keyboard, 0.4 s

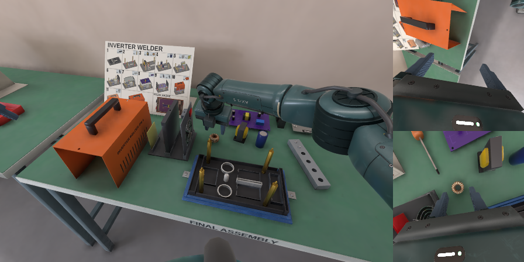R 67 428 511, 14 94 31, 92 0 -40, 50. L -377 230 234, 6 90 42, -26 42 -87, 110. Base. Head 6 41. Camera 1297, 0 65 76, 100 0 0

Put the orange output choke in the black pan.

R> a1 f1 w1 l1
